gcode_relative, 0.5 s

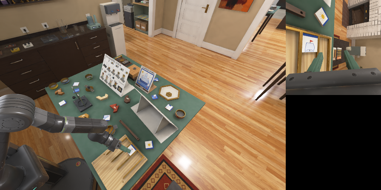R 446 531 931, 77 29 -56, 58 5 82, 56. Base. Camera 692 405 1728, -43 52 -73, 77 63 -1

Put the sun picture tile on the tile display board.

G91 G1 X3.6 Y12.8 Z4.2 A-25.6 B-8.9 C29.2 S73.8
